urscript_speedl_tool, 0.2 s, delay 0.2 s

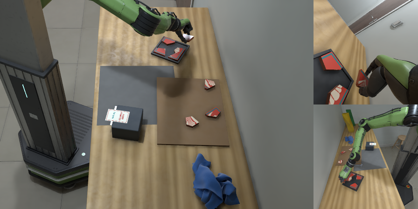R 214 1150 1405, 48 88 -3, 35 -15 93, 23, tips 14 20 125, 15 72 126, 6 44 68, -10 41 60. Base. Camera 1231, 4 77 64, 100 -6 0

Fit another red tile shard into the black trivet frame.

speedl(in_tool([0.040, 0.008, -0.020, -0.20, 0.13, -0.67]), a=5)
rq_move(236)
set_thumb([0.000, 0.000, 0.000])
set_index([0.000, 0.000, 0.000])
set_middle([0.000, 0.000, 0.000])
set_ring([0.000, 0.000, 0.000])
set_base([0.000, 0.000, 0.00])
